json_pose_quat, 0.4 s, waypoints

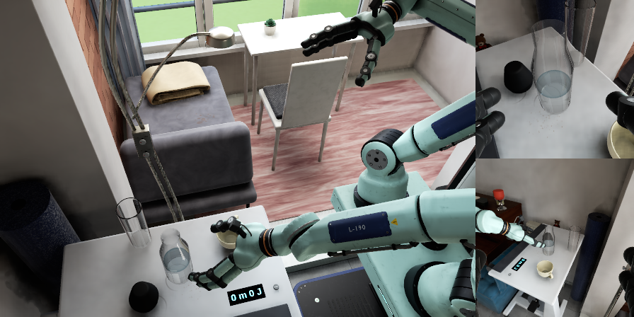R 261 -301 472, 85 36 -38, 39 -92 -1, 152, tips 0 -92 177, 15 90 178, -15 90 178. L 652 -24 160, 70 -37 -61, -47 -88 0, 121, tips 0 71 177, 15 -72 178, -15 -72 178. Camera 687 423 1000, -16 -65 -74, -97 24 0
{"right": {"position": [0.261, -0.301, 0.472], "rotation": [0.113, -0.814, -0.162, -0.547], "gripper": 0.152, "thumb": [0.000, -0.092, 0.177], "index": [0.015, 0.090, 0.178], "middle": [-0.015, 0.090, 0.178]}, "left": {"position": [0.652, -0.024, 0.160], "rotation": [0.109, 0.871, -0.217, 0.427], "gripper": 0.121, "thumb": [0.000, 0.071, 0.177], "index": [0.015, -0.072, 0.178], "middle": [-0.015, -0.072, 0.178]}}

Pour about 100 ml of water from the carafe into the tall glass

{"right": {"position": [0.262, -0.301, 0.472]}, "left": {"position": [0.681, -0.038, 0.135], "gripper": 0.110, "thumb": [0.000, 0.068, 0.177], "index": [0.015, -0.064, 0.178], "middle": [-0.015, -0.064, 0.178]}}
